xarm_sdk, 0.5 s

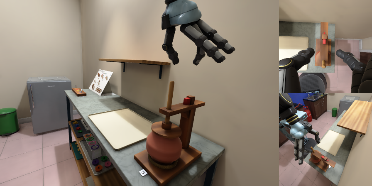R 683 -302 407, 46 -9 -88, -15 -99 3, 59, tips 0 -43 176, 30 124 157, 0 40 179, -30 124 157. Camera 246 -513 377, 70 68 -23, 71 -70 7
arm.set_servo_cartesian([683.0, -302.2, 406.5, 178.3, -27.8, -7.8])
arm.set_gripper_position(330)
arm.move_thumb(0.0, -42.5, 176.0)
arm.move_index(30.3, 124.3, 157.4)
arm.move_middle(0.0, 39.9, 178.5)
arm.move_ring(-30.3, 124.2, 157.2)

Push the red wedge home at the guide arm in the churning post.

arm.set_servo_cartesian([680.5, -301.1, 411.0, 178.4, -28.1, -8.0])
arm.set_gripper_position(334)
arm.move_thumb(0.0, -43.0, 176.0)
arm.move_index(30.3, 123.7, 158.1)
arm.move_middle(0.0, 40.1, 178.5)
arm.move_ring(-30.3, 123.6, 157.9)
